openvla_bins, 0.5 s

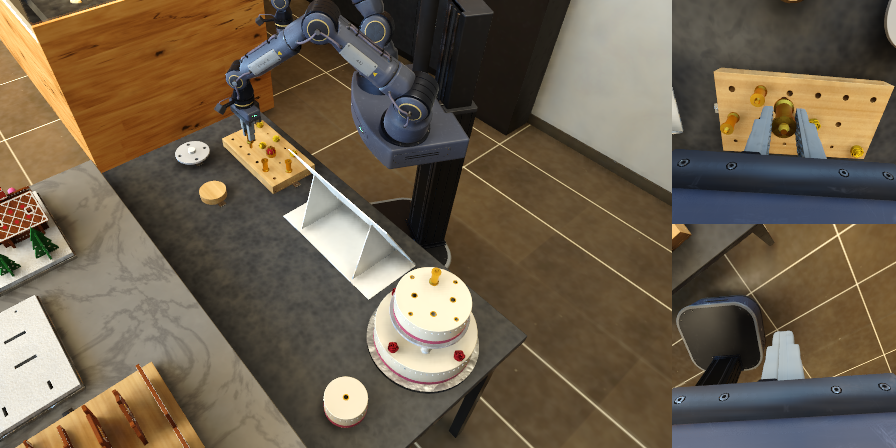R -192 -649 1953, 0 66 75, -22 -73 65, 0. L -287 -296 1672, 0 66 75, -63 -59 51, 22. Base. Camera 1235, 0 -66 -75

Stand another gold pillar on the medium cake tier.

128 128 128 128 128 128 1 176 173 57 128 128 128 1 128 128 128
